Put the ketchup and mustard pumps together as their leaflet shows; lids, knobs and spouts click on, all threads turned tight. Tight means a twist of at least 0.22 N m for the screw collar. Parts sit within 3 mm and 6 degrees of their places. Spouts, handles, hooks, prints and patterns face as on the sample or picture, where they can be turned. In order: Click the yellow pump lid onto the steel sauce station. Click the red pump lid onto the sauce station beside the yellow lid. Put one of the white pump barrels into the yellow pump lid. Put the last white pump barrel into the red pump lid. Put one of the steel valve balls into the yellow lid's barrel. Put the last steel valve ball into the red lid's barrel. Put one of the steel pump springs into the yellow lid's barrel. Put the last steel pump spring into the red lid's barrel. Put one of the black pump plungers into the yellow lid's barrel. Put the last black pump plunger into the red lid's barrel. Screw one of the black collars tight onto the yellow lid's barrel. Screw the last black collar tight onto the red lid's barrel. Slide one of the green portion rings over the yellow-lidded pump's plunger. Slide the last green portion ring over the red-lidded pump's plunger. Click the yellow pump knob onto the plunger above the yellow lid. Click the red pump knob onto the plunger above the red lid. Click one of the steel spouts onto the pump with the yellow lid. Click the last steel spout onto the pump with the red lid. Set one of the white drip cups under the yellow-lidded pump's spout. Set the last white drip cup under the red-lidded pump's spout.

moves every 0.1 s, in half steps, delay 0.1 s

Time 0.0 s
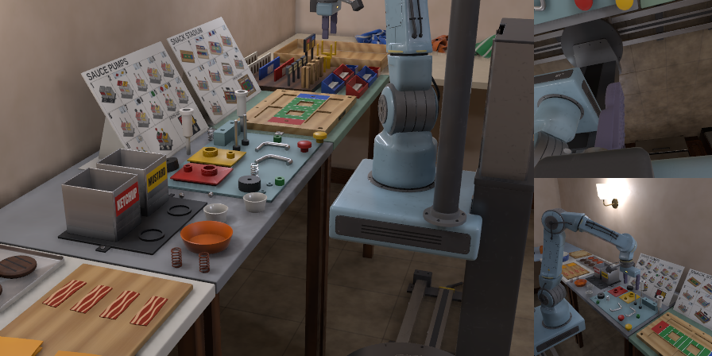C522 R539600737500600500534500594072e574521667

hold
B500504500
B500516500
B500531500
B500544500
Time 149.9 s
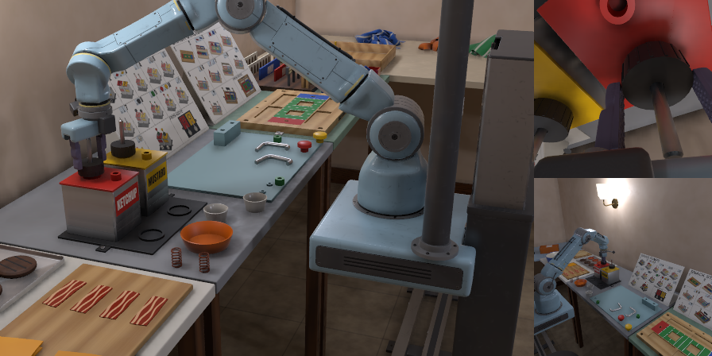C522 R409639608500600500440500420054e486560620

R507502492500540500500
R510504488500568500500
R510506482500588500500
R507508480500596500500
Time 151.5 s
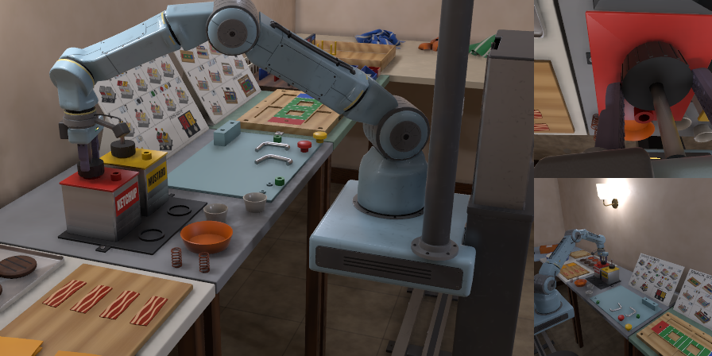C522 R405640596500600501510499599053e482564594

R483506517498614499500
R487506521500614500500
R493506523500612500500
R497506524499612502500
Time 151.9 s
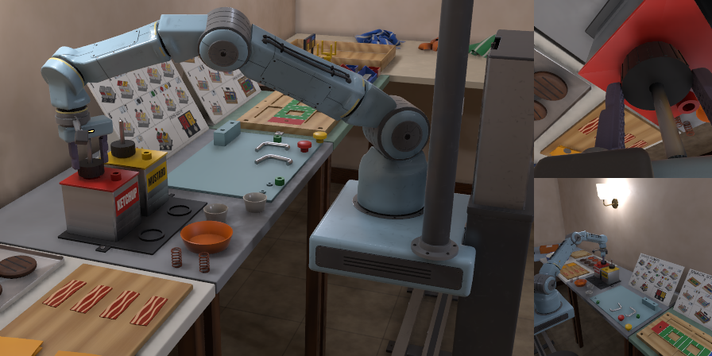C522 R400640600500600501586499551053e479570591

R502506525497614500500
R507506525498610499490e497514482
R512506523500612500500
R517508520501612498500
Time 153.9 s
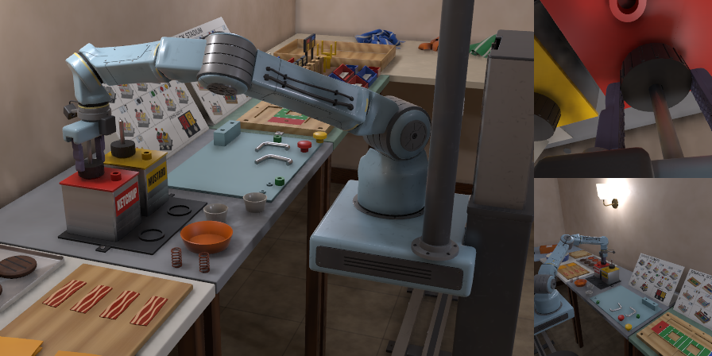C522 R409640609500600500450499414052e481578572

R507506495501534498500
hold
hold
R500504500498510499500
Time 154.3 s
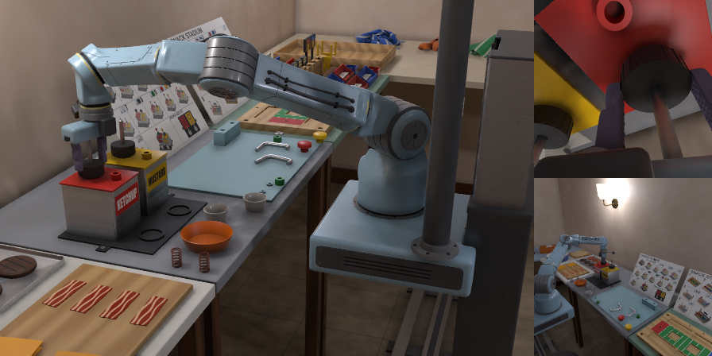C522 R410640608499600500438499422052e481578570

R500502500498510499511
R500500500
hold
hold
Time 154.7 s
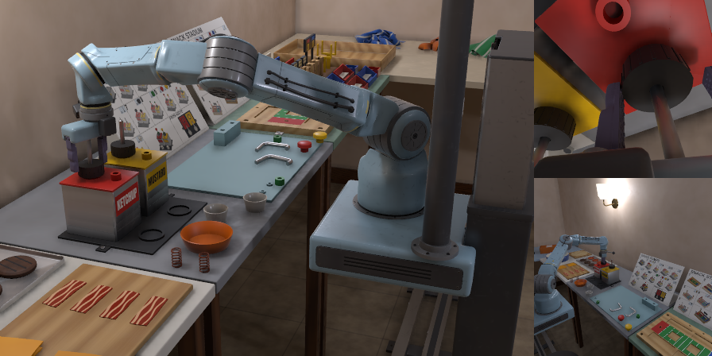C522 R410640608500600499435499424063e481578570

R500500500
R503498503
R506494505
R509484502
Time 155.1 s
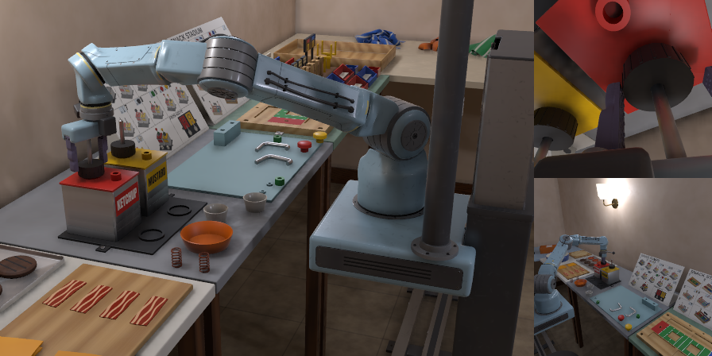C522 R410640608500600499434499425063e481578570

R513474498
R525468495500496500500
R538470499500494500500
R548480512500490500500
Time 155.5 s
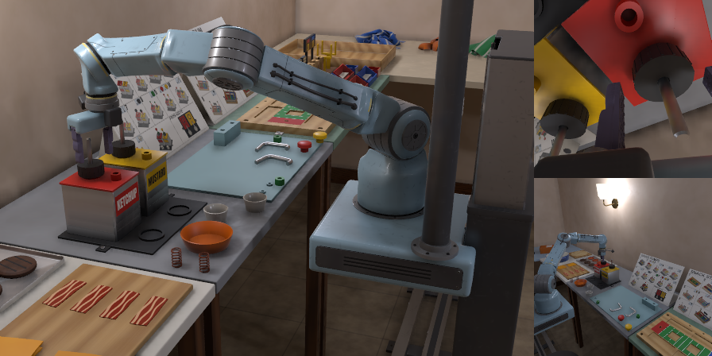C522 R414634608500600499436499423063e484574569

R552490532500482500500
R552500553500474500500
R552510571500468500476
R554518584500462500500
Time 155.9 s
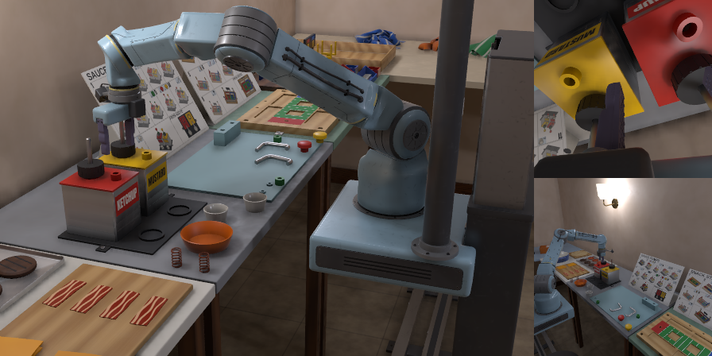C522 R425633617500600499448499414063e490565568

R557520590500458500500
R558520592502456501500
R558520592502456501500
R558520592500456500500
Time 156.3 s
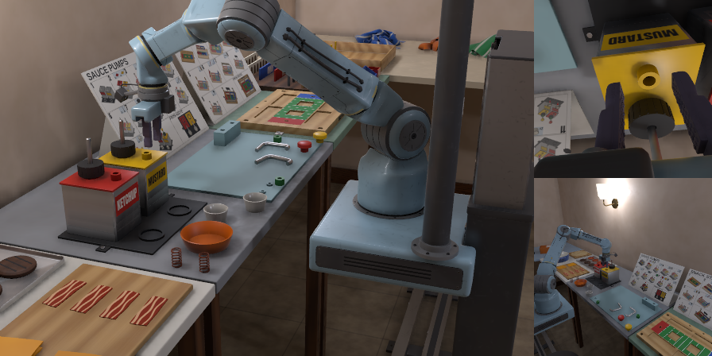C522 R438637636499600500477500403039e491558579

R558520592500456500500
R558520592500456500500
R557520590500458500500
R559520594501458498500
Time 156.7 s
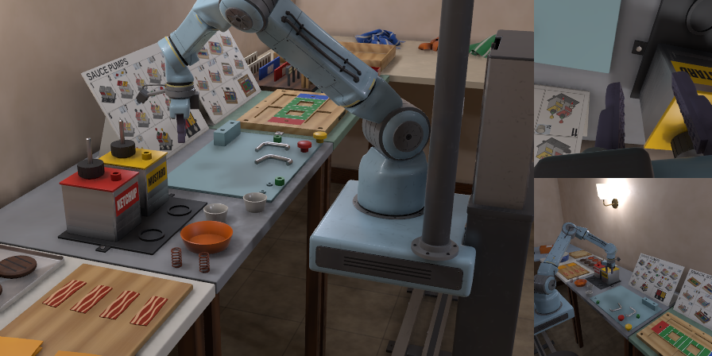C522 R450642656500600499510499401039e491552595

R558520592502456501500
R556520591502456501500
R558520592500458500500
R559520594500456500500
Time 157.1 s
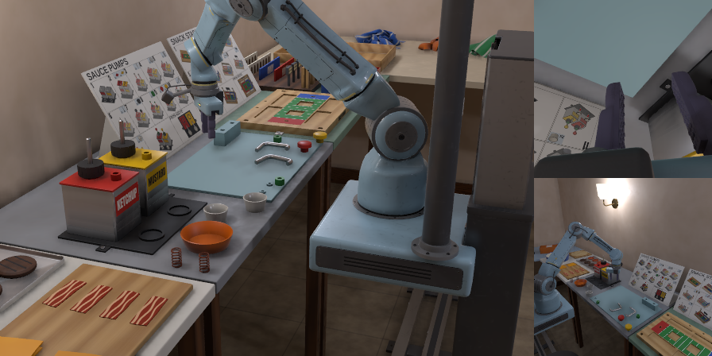C522 R463646676500600500542500409039e493549613

R558520592500456500500
R558520592502456501500
R558520592502456501500
R559520594500458500500
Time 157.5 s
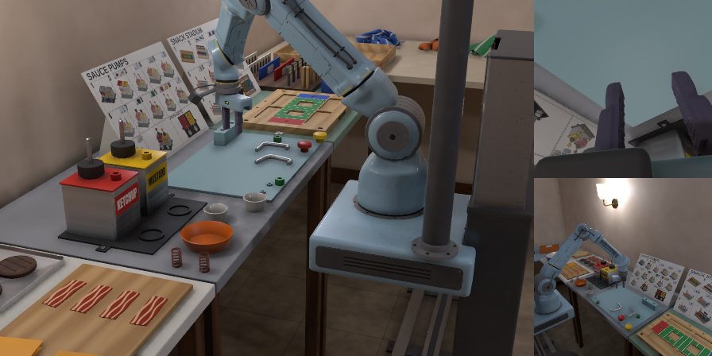C522 R475651697500600500569500428039e497550632

R558520592501458498500
R558520592503456500500
R559520591502456501500
R559520591500458500500
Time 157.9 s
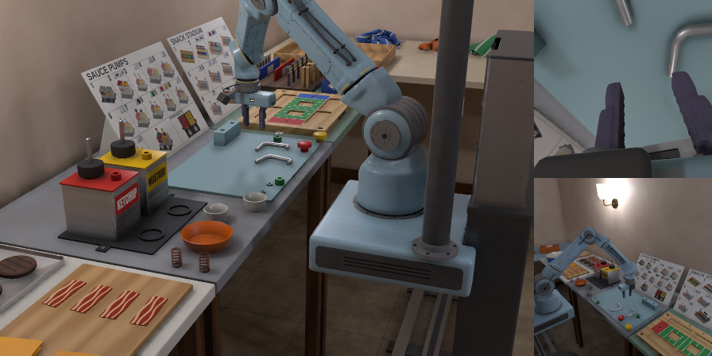C522 R488655717500600500589500454039e503554651

R558520592500460500500
R553520586500470500500
R548522573500482500500
R530524547503490500500
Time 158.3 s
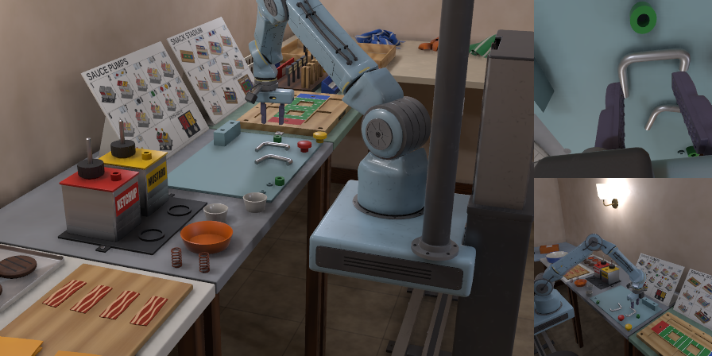C522 R500660736500600499598500478039e511560668

R514522523
R503514508
hold
hold
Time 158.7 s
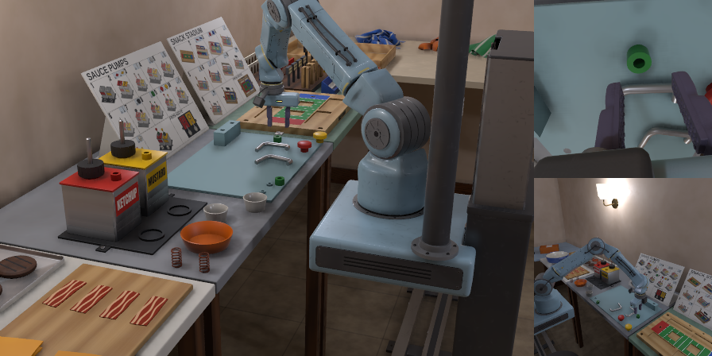C522 R503664741500600500598500481039e514565674

hold
R500514500
R503528500
R504540501497500500500e491526513
R504546501
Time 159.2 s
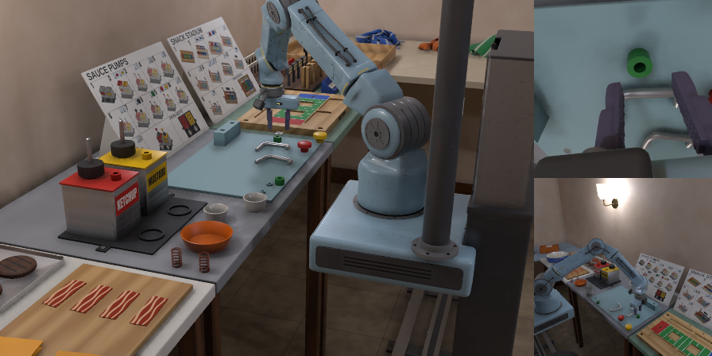C522 R503666741500600500598500481039e513566675

R503538500
R503526500
R503512500
hold
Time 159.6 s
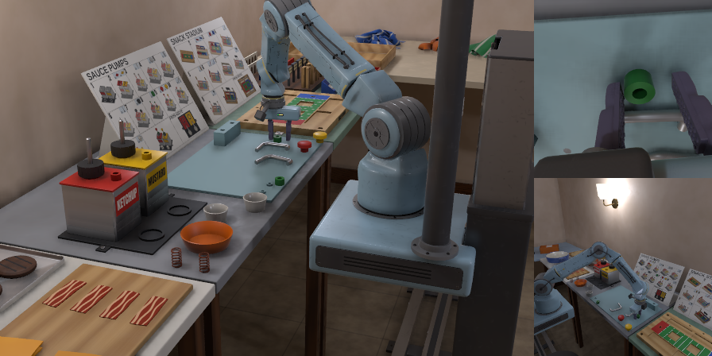C522 R504674741500600499598500481039e512571678

hold
R500500500500500500461
hold
hold
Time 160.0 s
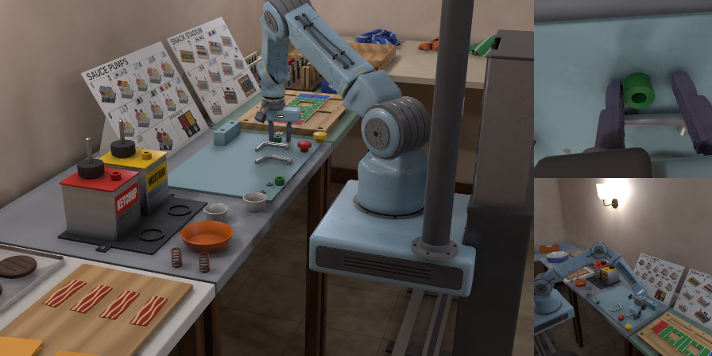C522 R504675741500600499598500481038e512571678

hold
hold
hold
R500496500
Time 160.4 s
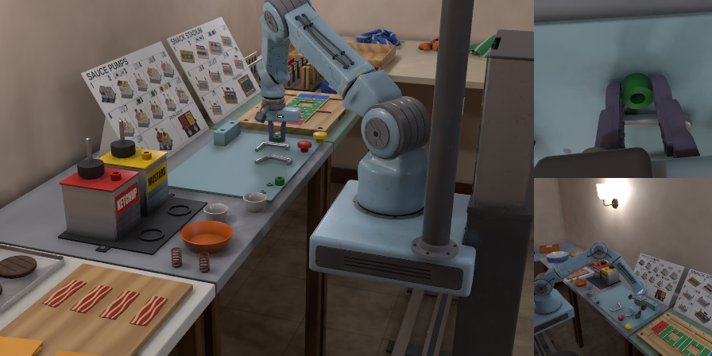C522 R504675741500600499598500481023e512572678

R497484497
R491470489
R472462465
R453460444
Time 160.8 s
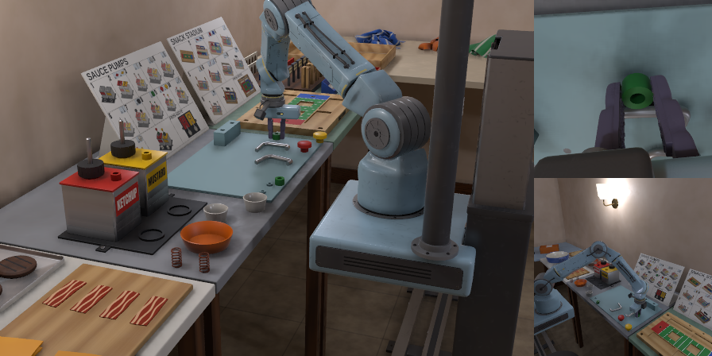C522 R503672740500600499598500481022e512569676

R440458429500498500500
R435460425
R433462421500498500500
R433462421500496500500
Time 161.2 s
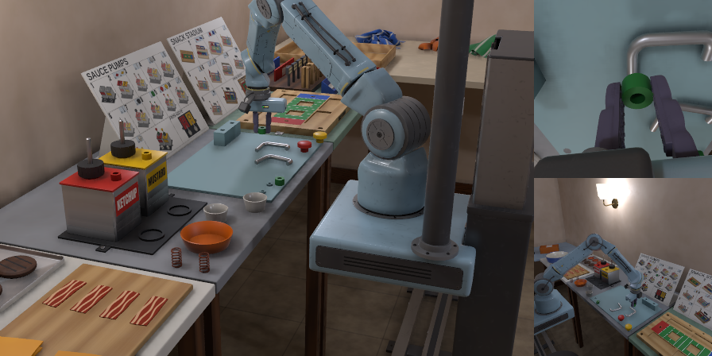C522 R491663726500600500598500482022e507560664

R433460421
R432462423498498499500
R432462420498498499500
R433462421
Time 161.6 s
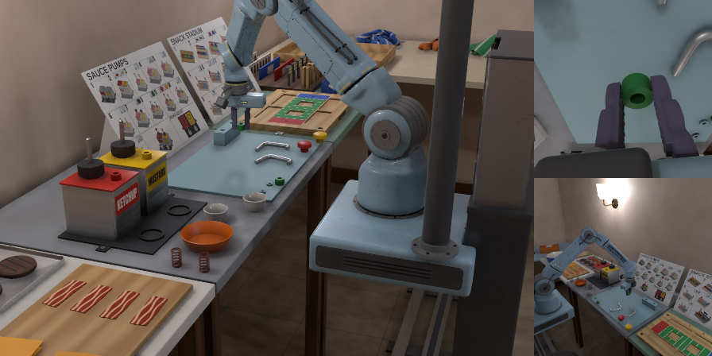C522 R477654709500600500599500484022e502553649

R433460421500498500500
R432462423500496500500
R434462424
R435462422499498502500
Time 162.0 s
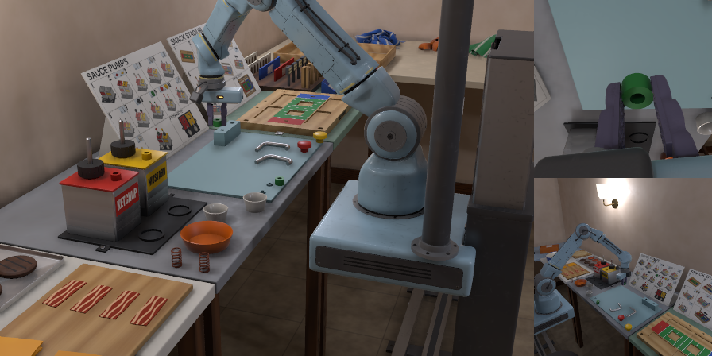C522 R462646691500600500599500486022e499548635

R433462421
R434462424500498500500
R434462424500496500500
R433460421
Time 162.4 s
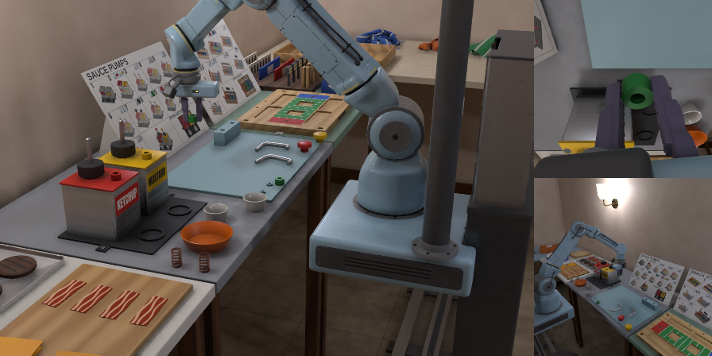C522 R448638675500600500599500487022e498546623

R433460421500498500500
R433462421500498500500
R432462423500498500500
R435462422500498500500
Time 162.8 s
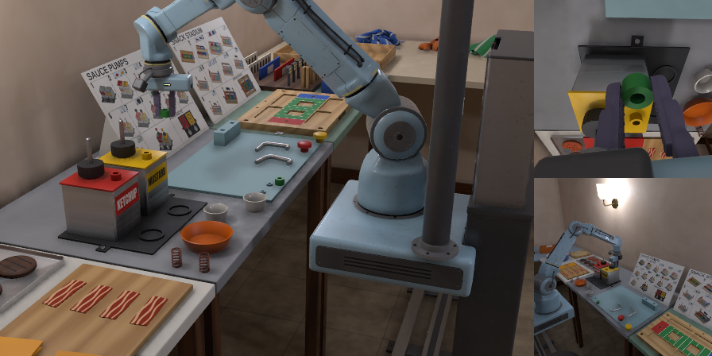C522 R434629657500600500599500489022e496547614

R435462422e479520463
R436464424499498502500e476524466
R446472437
R458484453500498500500
